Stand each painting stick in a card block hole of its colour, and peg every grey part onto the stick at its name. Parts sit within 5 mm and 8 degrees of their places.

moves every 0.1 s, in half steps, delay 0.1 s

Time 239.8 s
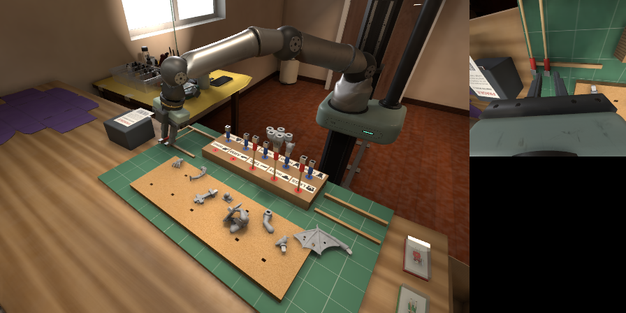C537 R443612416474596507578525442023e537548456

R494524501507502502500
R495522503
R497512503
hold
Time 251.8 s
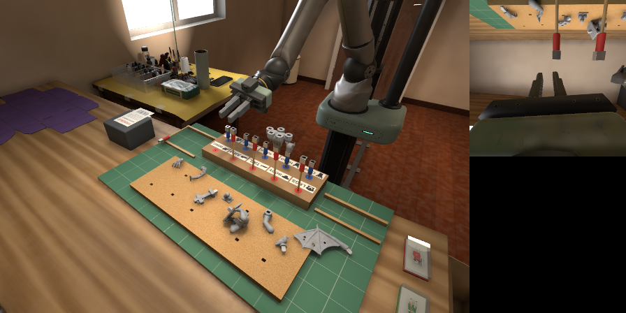C537 R491576389436530429576511436019e576496474

R468520481526510473500
R473532482526508473500
R475540484524508471500
R474546486521508470500
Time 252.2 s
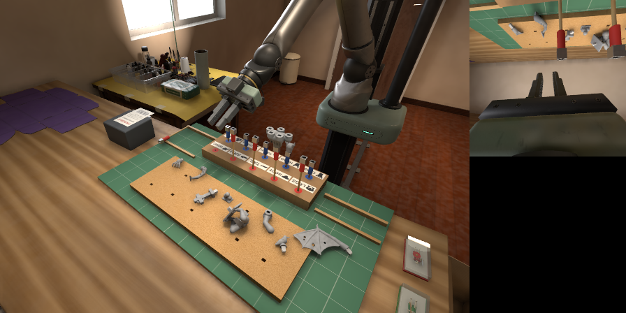C537 R484581385441555441574508433019e574497471

R475554484521508468500
R478560485519508468500
R480568486519506468500
R482572486517504469500
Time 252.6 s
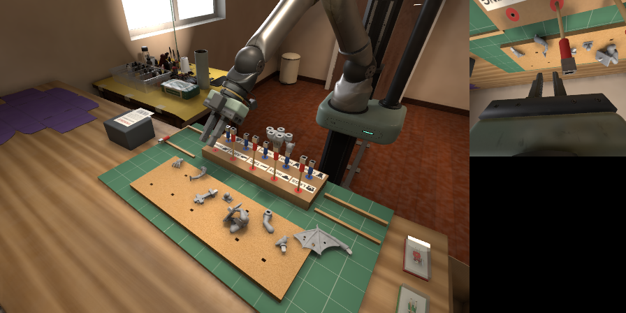C537 R479593382454576454571500429019e565506466

R484570485512502474500
R486562487508502482500
R489542490505502488500
R494522493
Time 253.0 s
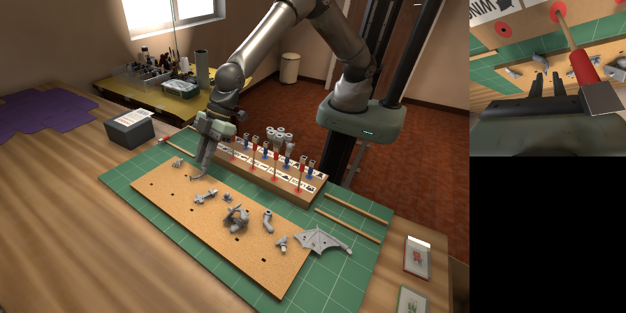C537 R475608379468587462569494428019e553519460

R497508497
hold
R500500500
hold
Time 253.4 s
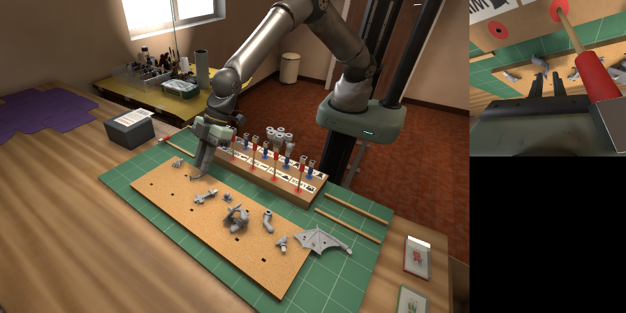C537 R474609378468587462569494428019e552521458

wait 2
R498506499
R497512495499500502500
R494520491
R491522490499500502500
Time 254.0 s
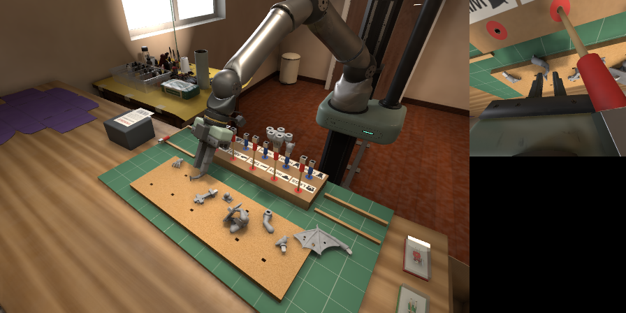C537 R474611378468587462569494428019e551522458

R492520492
R497512495
hold
hold
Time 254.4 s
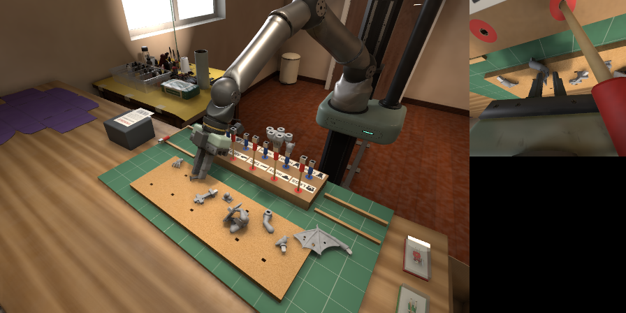C537 R473615376467586462569494428019e550525456

R500500500
R500500500500500500497
hold
hold
R500500500500500500497
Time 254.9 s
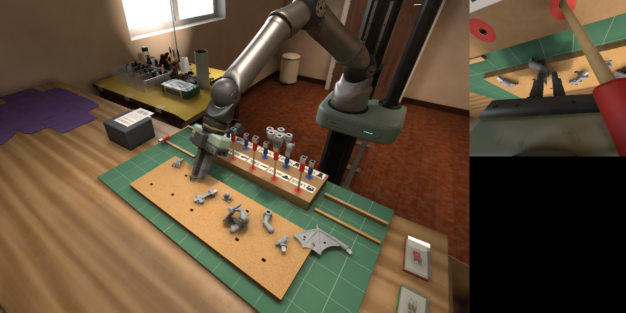C537 R473615376467586462569494428016e550525456

hold
R500500500500500500497
hold
R500500500500500500497
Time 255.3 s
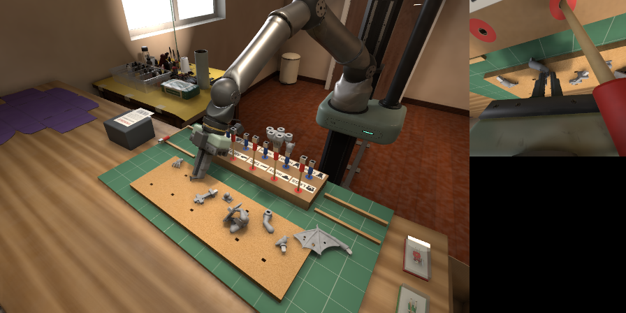C537 R473615376467586462569494428010e550525456

hold
hold
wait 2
R500494500500500500496
R500484500
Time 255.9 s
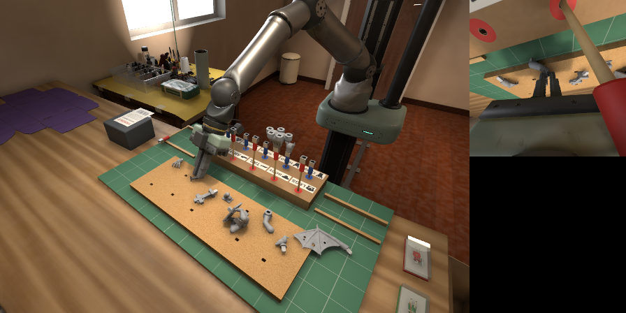C537 R473615376467586462569494428007e550525456

R502466501500502498500
R505450503499506496508
R509436504500516494500
R514430505501524489500
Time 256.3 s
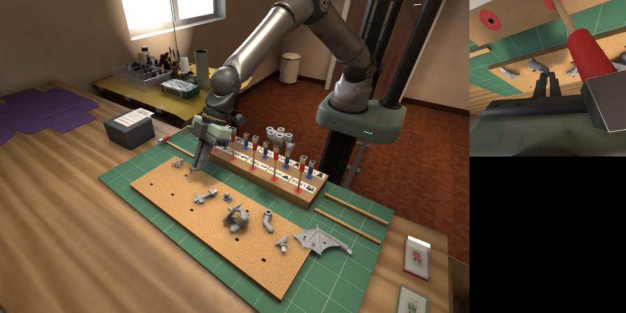C537 R473606376467587462566492425007e552522457

R519430503501528487500
R518436508501532487508
R520444507501534487500
R520450507501534487500
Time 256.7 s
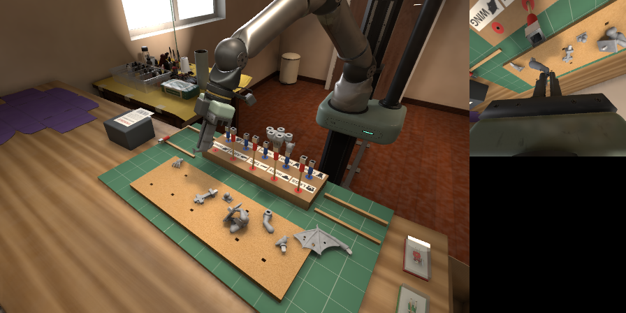C537 R477591377468590470546488412008e559515455

R520454505501532487500
R518458506503532489500
R518462508503534489500
R518466508502536491500
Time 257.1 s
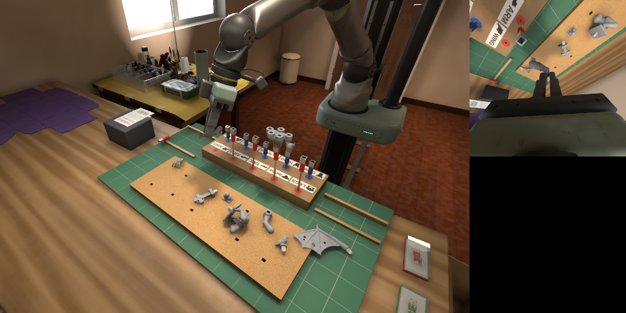C537 R482581379469593479521486403008e565512452

R518468508502536491500
R518472506504534493500
R516474506504534493500
R516478506504534493500
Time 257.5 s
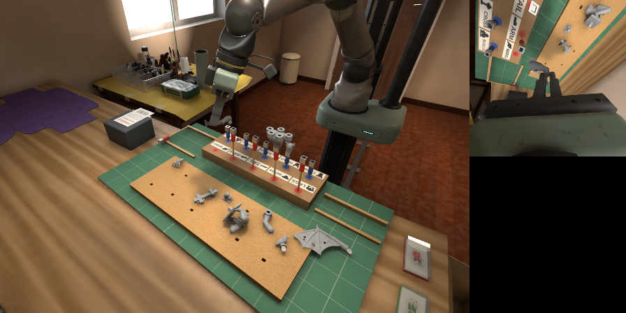C537 R486574380471595489494487401008e569512449

R517480508505534495500
R518484506505536497500
R518484506505536497500
R516486506505534497500
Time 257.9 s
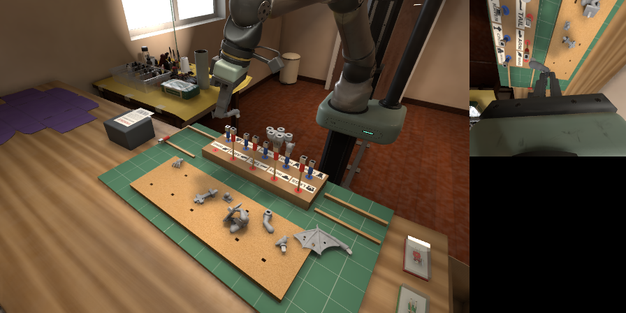C537 R490570382473596500467491406008e571513445

R517488508506534499500
R517492508506536500500
R516494506506536500500
R516496506508534500500
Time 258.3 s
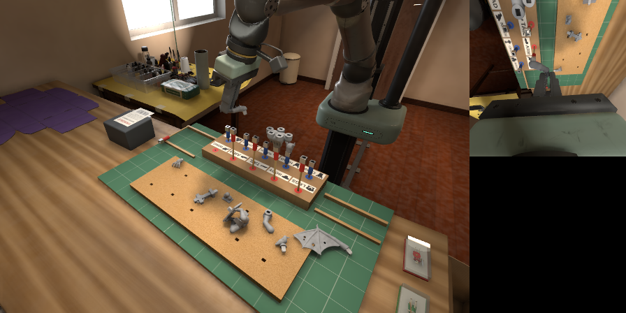C537 R493568383476596511443495418008e572515441

R516498506509534502500
R516500506507534504500
R515498509507534504500
R516500506509534504500
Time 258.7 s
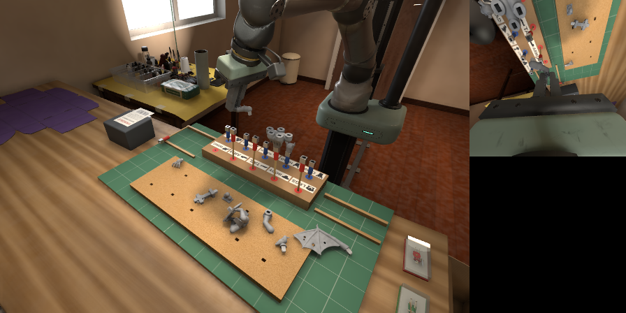C537 R497567385478595523423498436008e573518436

R514504507510534506500
R516506506510534506500
R516508506510534508500
R514510507512534507500
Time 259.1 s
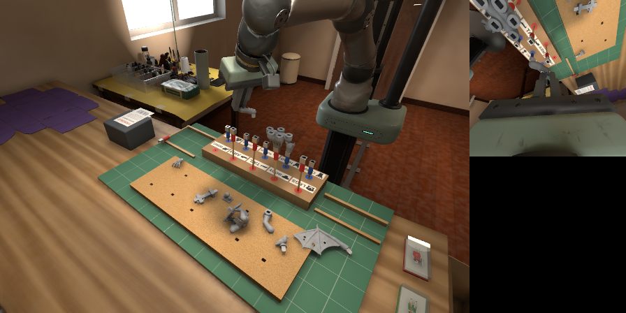C537 R500568386482592534409498458008e573523432

R514512507512532507500
R514516507513530509500
R514518507513528509500
R512522507513526509500
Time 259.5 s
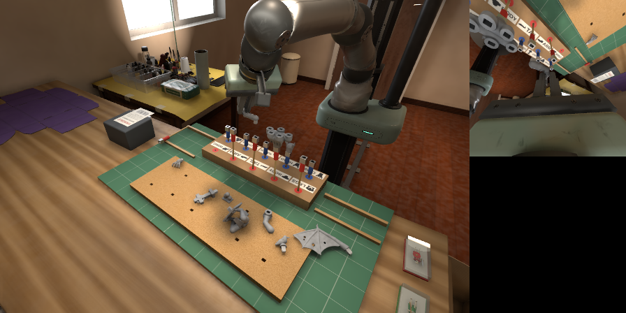C537 R504571388486587547402494481008e573530427

R507528504510518506500
R506528500505510503500
R502522501
R500514502500502502500
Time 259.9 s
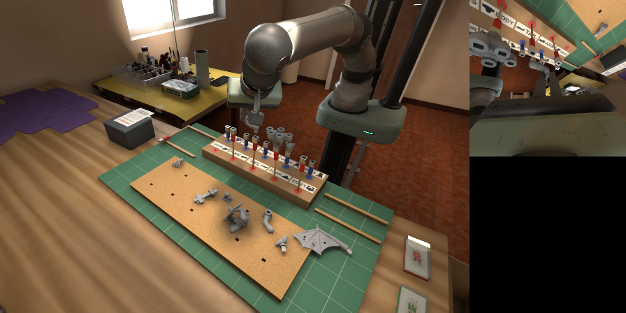C537 R505577389489584553401491492008e572534424

hold
R500502500
hold
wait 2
R500504498500496500500
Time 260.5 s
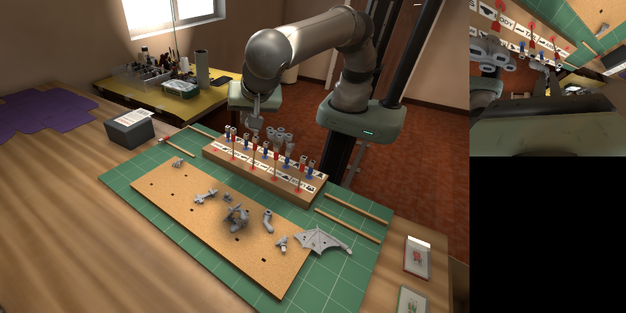C537 R505578389488584554401491493008e573534424

R498506499502492501500
R500508500502492501500
R500510500
R500512500
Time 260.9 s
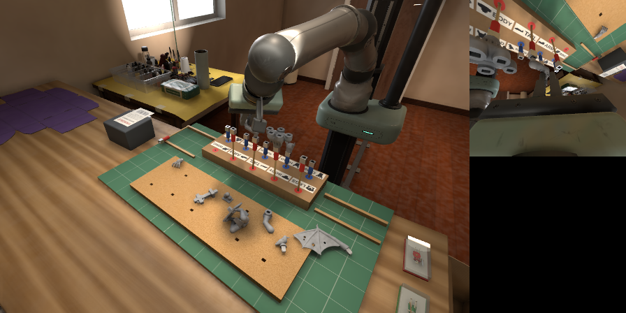C537 R505579389485583554401490488008e574533424

R500512500
R500510500
R499508502498504499500
R497508505495506497500
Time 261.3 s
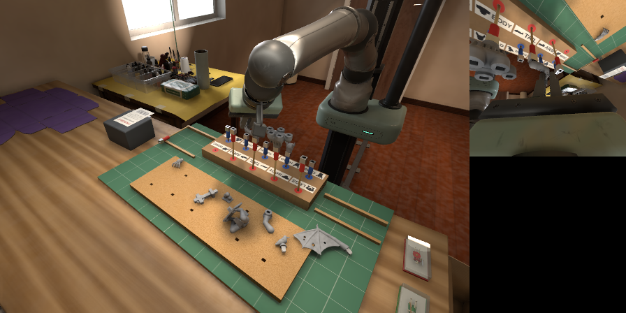C537 R505582389486583554401490489008e575533424

R496504507495506497500
hold
hold
R500500500500500500510
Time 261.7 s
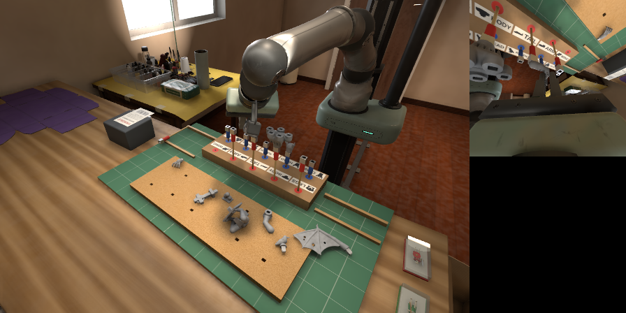C537 R505583390489585552401492492008e573532425

hold
hold
R500498498
R501494496
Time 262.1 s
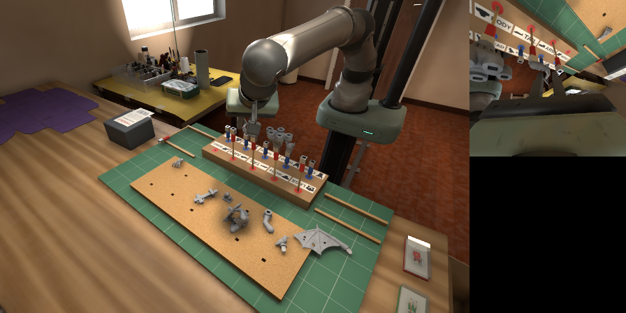C537 R505583390489585552401492492018e573532425

R502488493
R501482489
R501482489
R502488491
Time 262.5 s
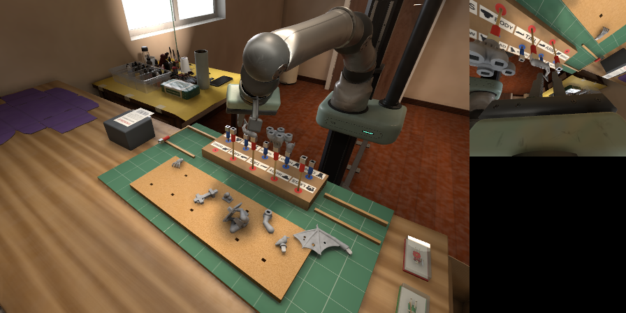C537 R505579388489585552401492492018e573534424

R503492495
hold
hold
R498500500498500500505
R487500505494502501500
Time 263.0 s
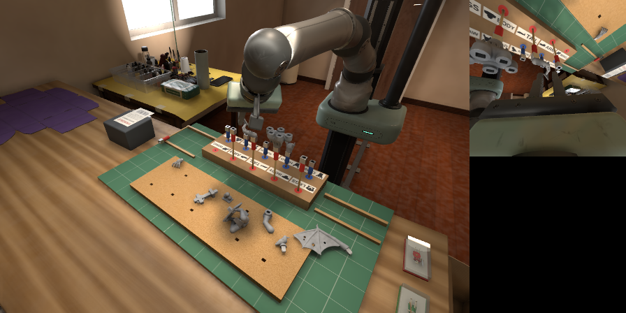C537 R505578387489585552401492492018e572536424

R475502515491506504500
R453506526484510508500
R437510535476514510500
R423516540472518511500
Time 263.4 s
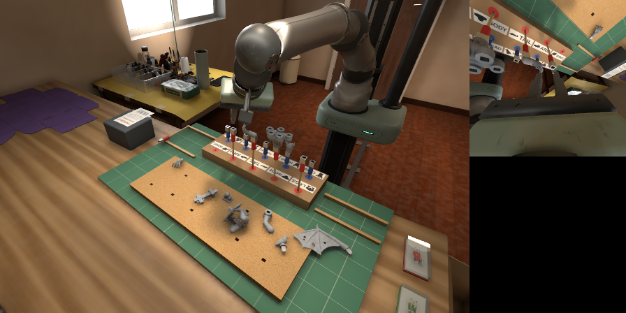C537 R500579390488588546401488497023e570532427

R422520540470518512500
R422524542468518510500e467472548
R422526542467518508500e463480551
R420530541469518508500e462492547
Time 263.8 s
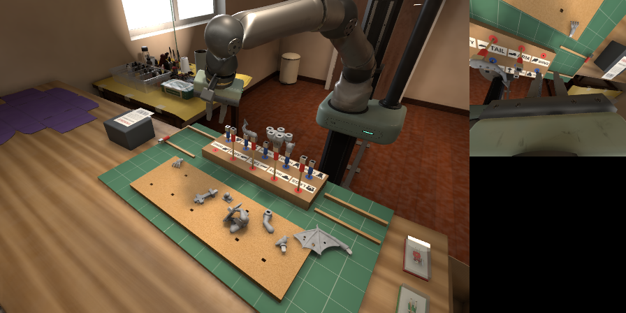C537 R483583399486595527403481515023e564526436

R422532540469520508500
R420536543468520506500
R422540542468520504500
R422542540468520502500
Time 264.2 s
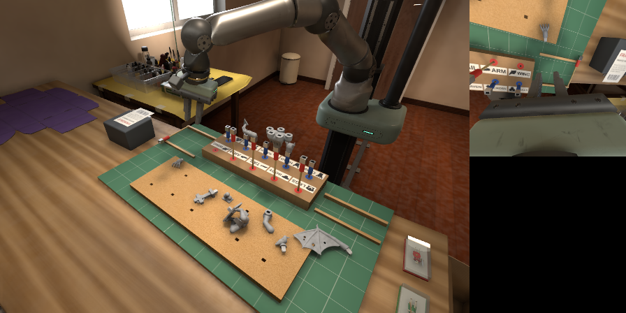C537 R465590409483598506408482534023e555526446

R422544542468520502500
R422550542469518500500
R425552538471518499500
R437552528475516500500
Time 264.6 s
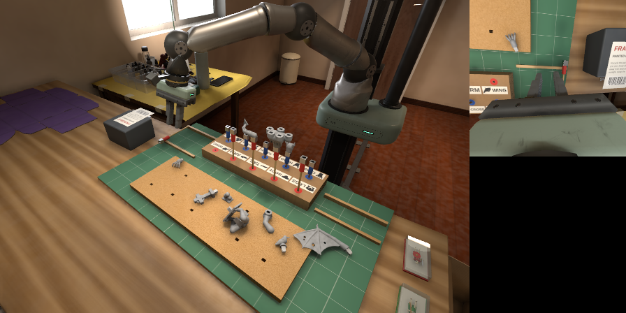C537 R448600418482597485414492550023e543534457

R453546518481510499500
R473532509489506499500
R488522501
hold
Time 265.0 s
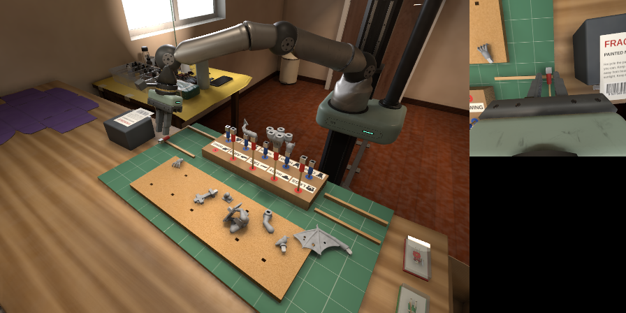C537 R437610423481595473419500559023e535546464

hold
hold
hold
R498510499500500502500
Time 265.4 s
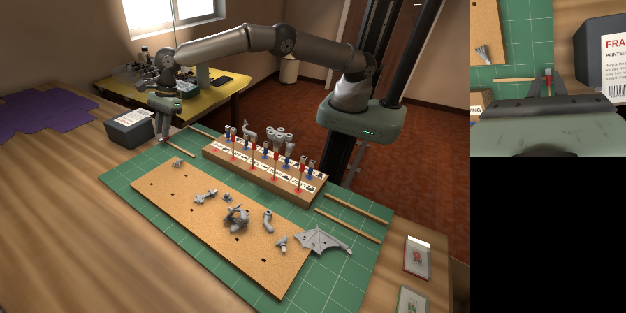C537 R437611423481594473419500559023e535547464

R497518497500502502500
R494526493500504502500
R494530491
R494526493
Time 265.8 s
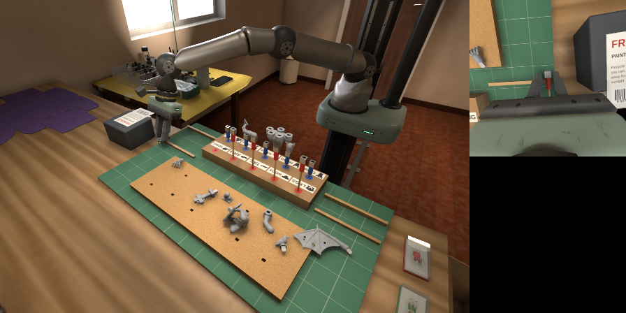C537 R436616422479594474420499560023e534548463

R497514497
R500506498
R500502498
hold
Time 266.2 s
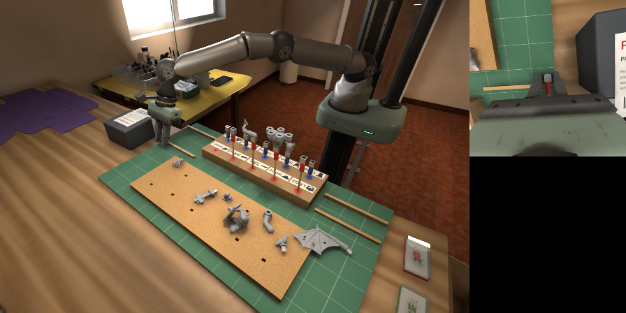C537 R435618421479594474420499560023e534551462

hold
R500500500500500500477
hold
hold
hold
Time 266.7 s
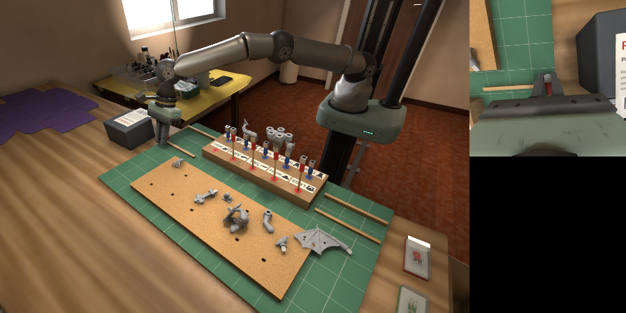C537 R435619421479594474420499560013e534552462

hold
hold
R500492500
R500484500
R504472499498498500500
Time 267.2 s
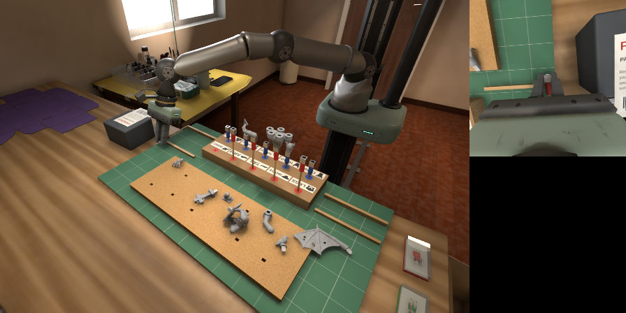C537 R435618421479594474420499560013e534551462

R507464496494496500500
R515462492485490500500
R524468488479486497500
R531470484472484497500
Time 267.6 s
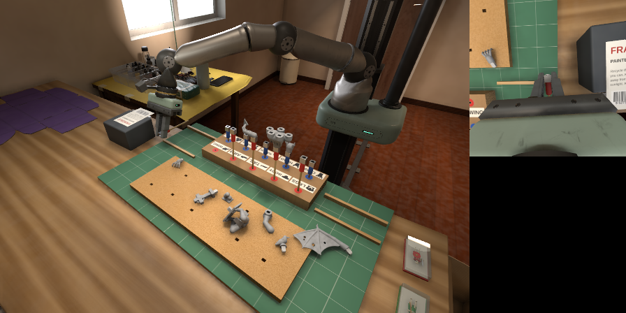C537 R438610419481592466417503556013e535546464

R532474481470480497500
R533476483469480500500
R535478483469482500500
R535474483469482500500
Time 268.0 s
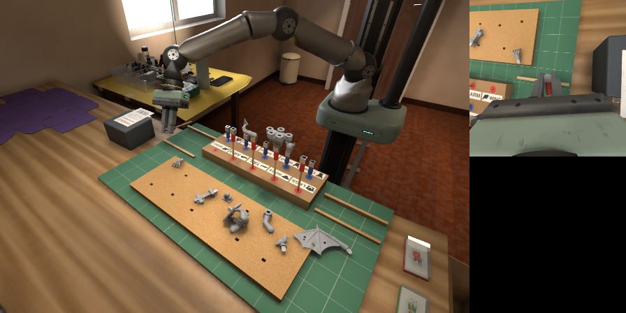C537 R445605416488582444410515541013e536536472

R533474483469480500500
R533476483467482500500
R533476483467484500500
R533474485468484502500
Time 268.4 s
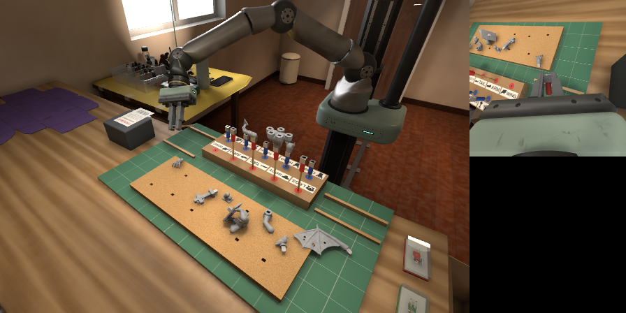C537 R452599412496566425406523524013e536533482

R533472485468482502500
R533472485468484502500
R533474485468486502500
R536474487466486503500e490516542
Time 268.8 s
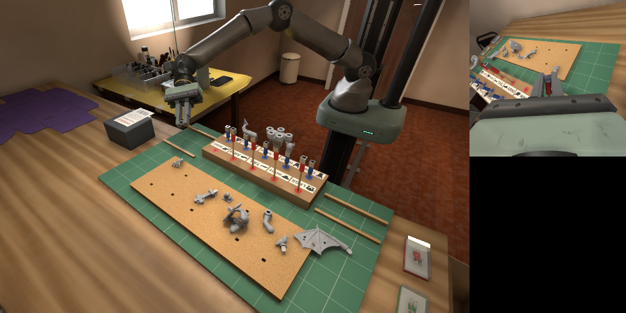C537 R460593408505546411403524507013e535533490

R534472487466486504500e489520540
R532472490466486504500
R534472487466488504500
R531474490468490504500
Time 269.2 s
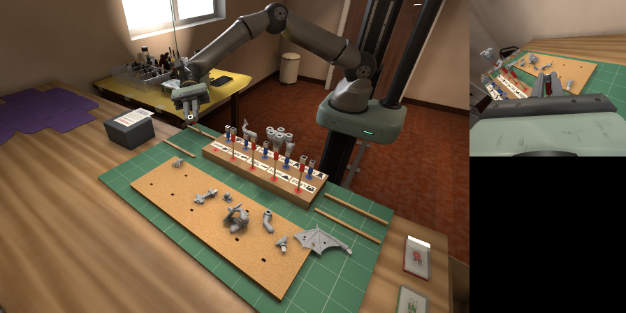C537 R467587405514522403403520491013e533537499

R531474490470490503500
R525478492472492503500
R521482495478494502500
R510490499488496501500
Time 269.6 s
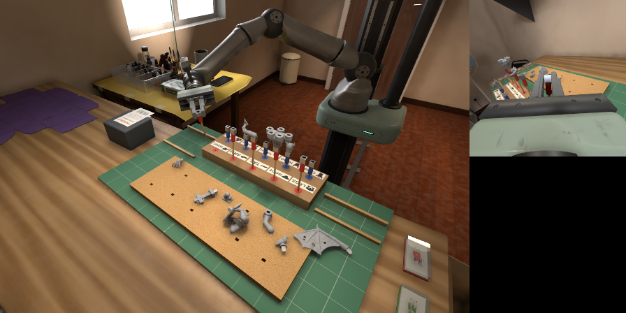C537 R473582403520501402403514481013e532541503

R504498499
hold
hold
R504498499496498501500
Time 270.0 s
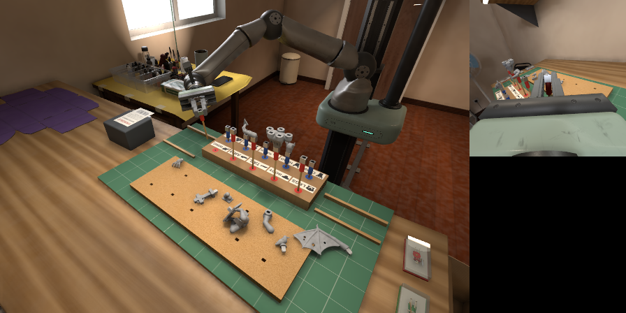C537 R474581403521498402403513479013e531543504

R510492498490498501500
R516486496482496502500
R523480494476494504500
R527482491472494503500
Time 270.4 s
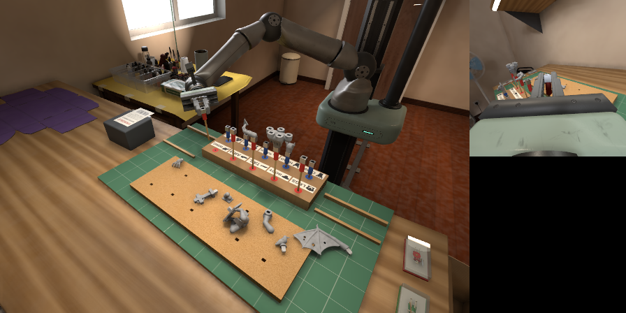C537 R477579402523489403403509476013e530545505

R527484493470494503500
R524494496474496503500
R520504497480496501500
R512508497488496501500
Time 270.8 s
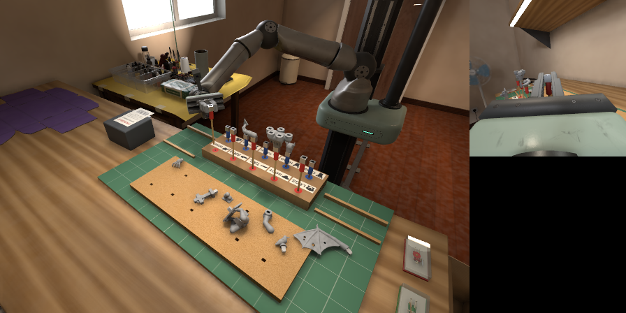C537 R483576401527470409404502471013e528551507

R505508497
R502504500498500500500
R500502500
hold
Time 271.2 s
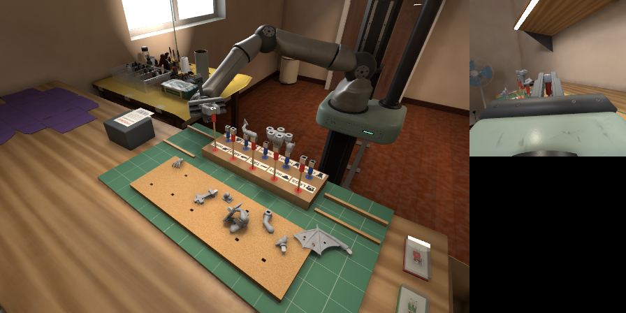C537 R484578401528467410405500470013e527555506

hold
hold
R500504500
R500506502
R500508502
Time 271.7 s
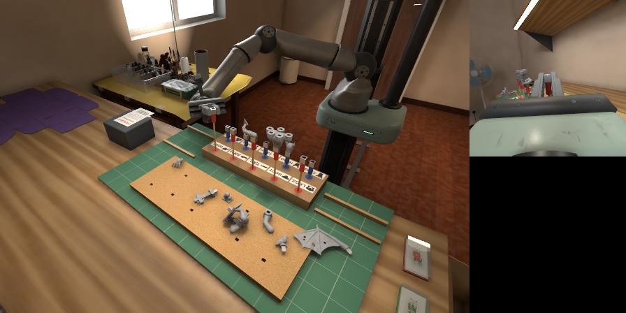C537 R484578401528467410405500470013e527555506

R500510500
R500512498
R500512500
R500512500
